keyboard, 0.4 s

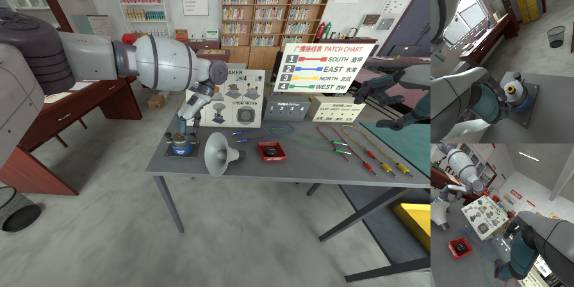R 423 195 352, -13 89 44, -47 -44 76, 38, tips 22 18 144, 22 98 145, 9 54 93. L -100 373 495, 0 100 -1, 69 0 73, 17, tips 24 -39 153, 32 -75 154, 5 -77 154. Base. Camera 1272, 0 66 75, 100 0 0

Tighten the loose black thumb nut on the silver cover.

L> a2 s1 q38 z11 thumb -1 8 0 index -1 -8 0 middle 0 -5 0
